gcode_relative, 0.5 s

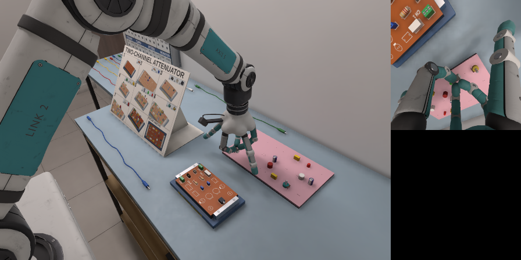R 638 81 863, 1 0 -100, 100 -2 1, 8, tips 0 -12 133, 107 -34 135, 7 10 133, -7 10 133, -106 -34 134. Base. Camera 195 -317 1403, 47 64 -61, 77 -63 -7

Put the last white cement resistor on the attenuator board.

G91 G1 X-91.6 Y2.4 Z7.1 A0.5 B0.5 C0.5 S6.0
